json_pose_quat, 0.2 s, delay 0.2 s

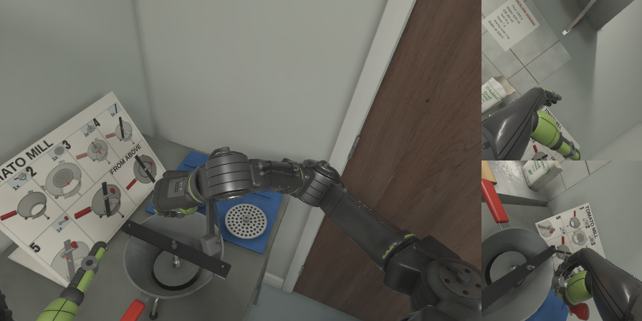R 530 -144 208, 20 -35 -91, 87 50 0, 13, tips 15 31 124, 23 59 125, 6 59 125, -10 43 56, -22 41 51. L 497 97 413, 64 -76 12, -75 -65 -10, 96, tips 15 12 123, 21 -106 124, 4 -106 125, -13 -107 122, -28 -104 102. Camera 239 135 727, 35 -64 -68, -84 -54 7
{"right": {"position": [0.530, -0.144, 0.208], "rotation": [0.178, 0.491, 0.846, -0.104], "gripper": 0.013, "thumb": [0.015, 0.031, 0.124], "index": [0.023, 0.059, 0.125], "middle": [0.006, 0.059, 0.125], "ring": [-0.010, 0.043, 0.056], "little": [-0.022, 0.041, 0.051]}, "left": {"position": [0.497, 0.097, 0.413], "rotation": [0.281, 0.587, -0.309, 0.694], "gripper": 0.096, "thumb": [0.015, 0.012, 0.123], "index": [0.021, -0.106, 0.124], "middle": [0.004, -0.106, 0.125], "ring": [-0.013, -0.107, 0.122], "little": [-0.028, -0.104, 0.102]}}

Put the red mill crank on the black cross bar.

{"right": {"position": [0.515, -0.101, 0.186], "rotation": [0.184, 0.488, 0.846, -0.112], "gripper": 0.000, "thumb": [0.015, 0.051, 0.117], "index": [0.022, 0.050, 0.122], "middle": [0.005, 0.047, 0.120], "ring": [-0.010, 0.042, 0.056], "little": [-0.021, 0.041, 0.052]}, "left": {"position": [0.497, 0.098, 0.413]}}
